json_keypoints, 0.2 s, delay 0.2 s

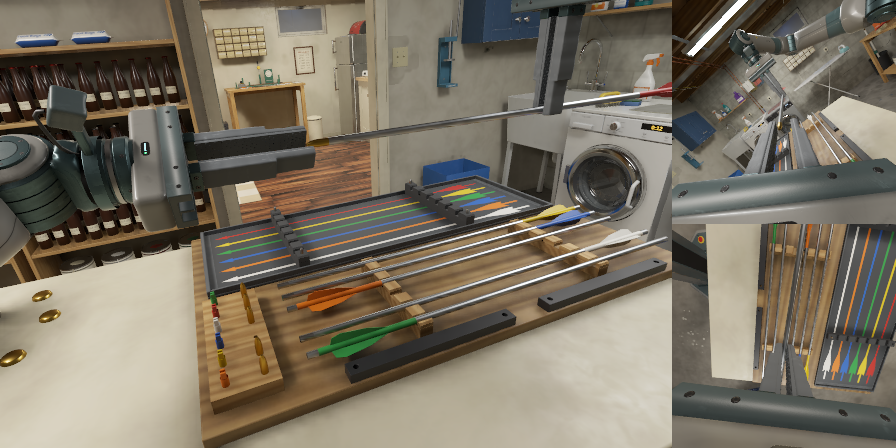R 500 -407 284, 0 0 -100, 97 -24 0, 7. L 577 -58 278, -21 -98 -2, -84 19 -50, 24. Base. Camera 202 128 373, 78 -47 -42, -54 -84 -7
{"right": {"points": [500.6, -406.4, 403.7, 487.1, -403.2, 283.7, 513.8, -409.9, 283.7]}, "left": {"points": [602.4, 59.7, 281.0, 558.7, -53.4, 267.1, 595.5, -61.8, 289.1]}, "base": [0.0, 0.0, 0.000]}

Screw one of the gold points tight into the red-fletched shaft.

{"right": {"points": [499.5, -413.0, 404.2, 491.9, -406.0, 284.3, 506.3, -419.9, 284.2]}, "left": {"points": [625.6, 93.2, 291.8, 583.3, -10.9, 244.4, 626.2, -19.6, 245.3]}, "base": [0.2, -0.1, 0.000]}
